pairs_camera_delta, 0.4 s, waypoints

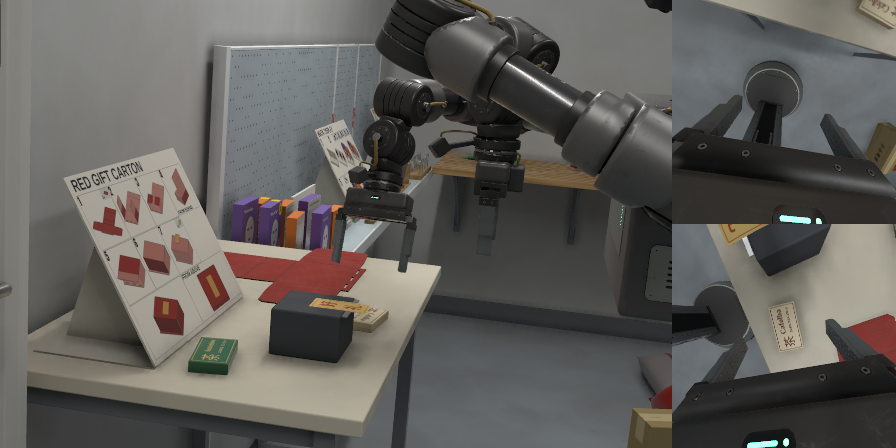R 58 63 1723, -17 98 -11, -93 -12 34, 110. L 226 22 1497, -7 98 19, 21 -18 96, 110. Base. Camera 506, 7 -98 -20

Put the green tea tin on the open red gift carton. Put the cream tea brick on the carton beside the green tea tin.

R: position x=-1 y=-2 z=-1 rotation rx=+0.9 ry=-1.0 rz=+0.3 | L: position x=+0 y=+0 z=+0
